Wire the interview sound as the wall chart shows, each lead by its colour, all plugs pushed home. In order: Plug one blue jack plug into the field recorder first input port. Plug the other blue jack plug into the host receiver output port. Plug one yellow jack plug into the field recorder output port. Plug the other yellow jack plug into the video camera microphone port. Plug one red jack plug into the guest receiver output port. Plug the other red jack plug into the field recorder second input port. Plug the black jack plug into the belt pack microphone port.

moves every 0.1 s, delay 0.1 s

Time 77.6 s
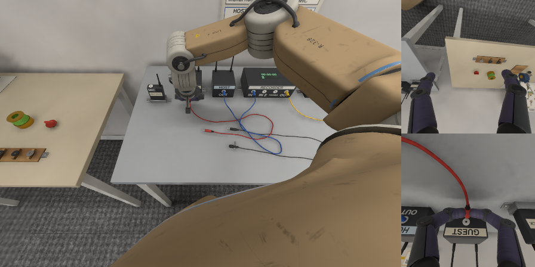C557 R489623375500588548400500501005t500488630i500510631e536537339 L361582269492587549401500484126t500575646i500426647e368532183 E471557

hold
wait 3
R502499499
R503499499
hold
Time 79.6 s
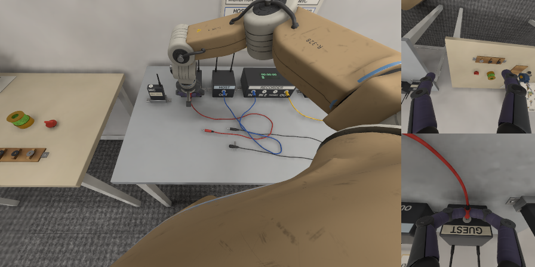C557 R489623381501590544400501500005t500488630i500510630e536537339 L361582269492587549401500484126t500575646i500426647e368532183 E471557

R502499506t500510494i500484490
R502499507500501500500t500512493i500482488
R502499506t500514491i500480485
R503498507t500515490i500478484
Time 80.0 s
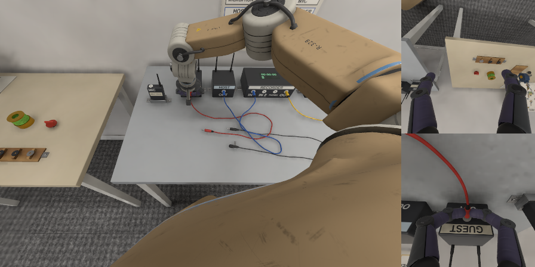C557 R489623383501590544400501501005t500488630i500510630e535537339 L361582269492587549401500484126t500575646i500426647e368532184 E471557

R503498508t500517488i500476481
R503498509
R503497509
R503497509
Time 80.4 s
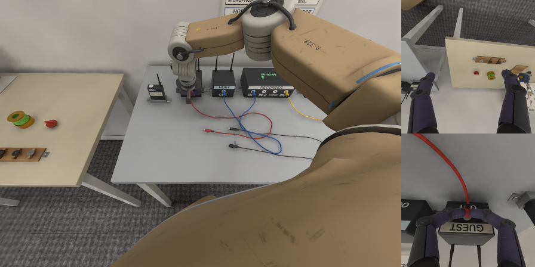C557 R489623385501590543400501501005t500488630i500510630e535537339 L361582269492587549401500484126t500575646i500426647e368532184 E471557

R503497507
hold
hold
R502498505
R502497503
